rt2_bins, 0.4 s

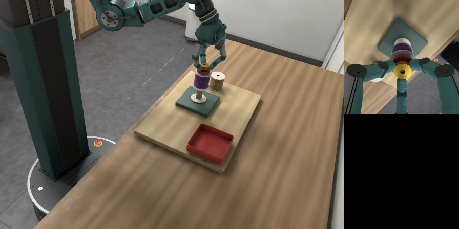R 474 224 993, 0 0 -100, -97 -24 0, 29, tips 0 -22 151, 21 12 153, -20 11 152. Base. Camera 845 -594 1520, -38 65 -65, 82 57 9

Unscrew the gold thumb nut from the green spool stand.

0 130 125 128 128 128 108 145 128 113 129 141 136 128 114 137 128 128 128 128
